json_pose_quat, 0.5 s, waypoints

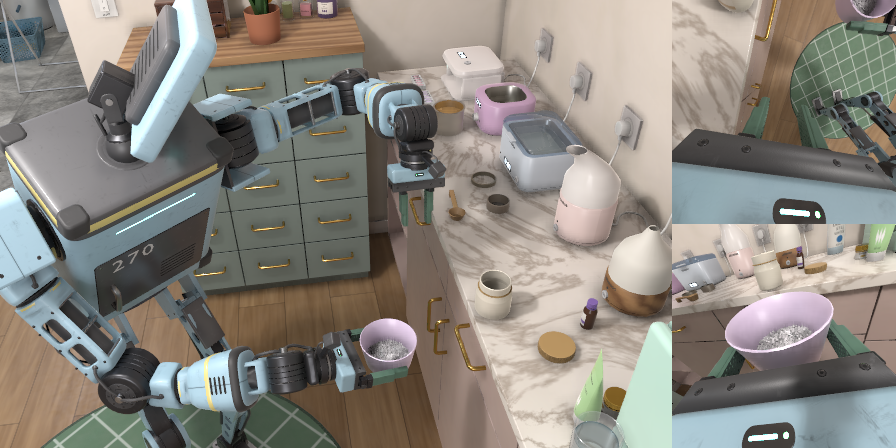R 554 220 858, 43 89 -14, 90 -43 1, 100. L 427 447 993, 18 -17 -97, -55 -83 5, 40. Camera 1103 -377 1792, -60 53 -60, 69 72 -6
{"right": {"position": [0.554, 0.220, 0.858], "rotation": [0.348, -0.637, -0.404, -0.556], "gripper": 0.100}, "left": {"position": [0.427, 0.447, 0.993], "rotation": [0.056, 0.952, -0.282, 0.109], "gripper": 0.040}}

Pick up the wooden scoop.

{"right": {"position": [0.554, 0.220, 0.859], "rotation": [0.348, -0.637, -0.404, -0.557], "gripper": 0.094}, "left": {"position": [0.376, 0.561, 0.971], "rotation": [0.097, 0.920, -0.306, 0.223]}}
